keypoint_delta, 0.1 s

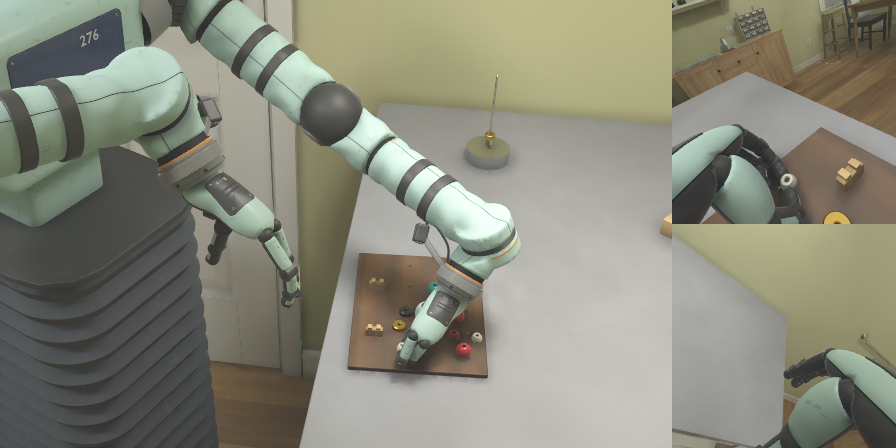R -82 567 680, 0 100 0, 84 0 -55, 81, tips 13 -10 103, 18 89 104, 3 90 105. L 95 868 871, -40 91 14, 31 -1 95, 4, tips 15 -26 90, 16 -49 91, 5 -37 55. Base. Camera 875, 0 60 80, 100 0 0

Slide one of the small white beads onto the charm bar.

R500500500 L502482506498501493502500501t500499499i500501500m500500501 B500500500
